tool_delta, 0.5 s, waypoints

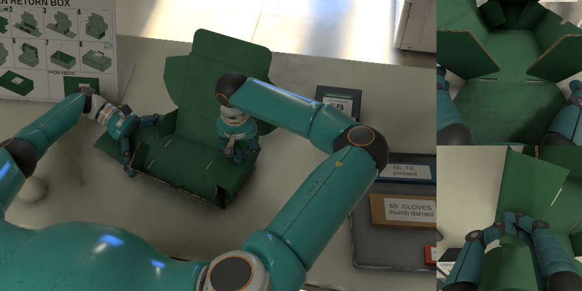R -7 962 818, 3 100 9, -98 1 21, 0, tips 0 -2 142, 12 -1 143, -12 -1 143. L -221 1047 924, 81 39 -43, -48 3 -87, 126, tips 0 102 126, 12 -101 130, -12 -102 129. Base. Camera 1061, -4 75 66, 100 6 0

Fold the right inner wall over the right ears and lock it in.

R500500503500500500500t500520487i500485491m500484491 L506500520500501501500t500500500i500498498m500500500 B500500500
